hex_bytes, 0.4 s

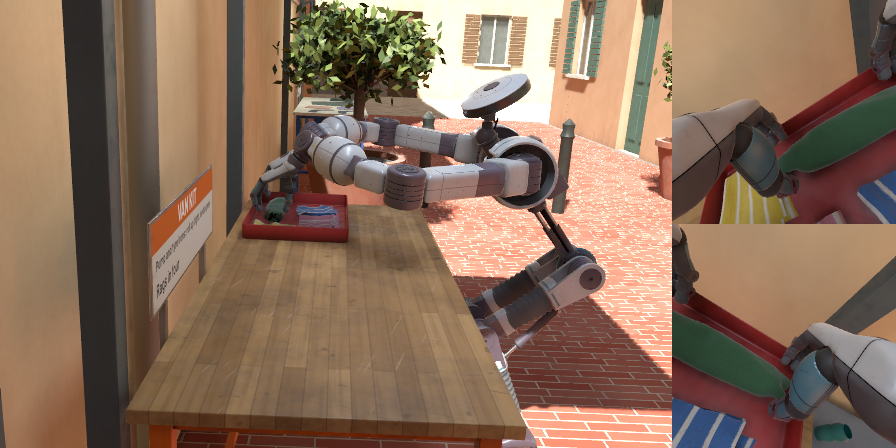R -190 551 2507, -2 100 0, -100 -2 3, 68, tips 21 13 154, 29 102 155, 5 102 155. L -192 549 2268, -2 100 -1, 100 2 0, 67, tips 21 -14 153, 30 -102 155, 6 -102 155. Base. Camera 1459, 1 26 97, 100 -4 0

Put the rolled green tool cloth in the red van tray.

7F87C16D57E07F47C26BD8008008008008008008008008007FA83E6D38177EE8006AD8008008008008008008007F3800800800800
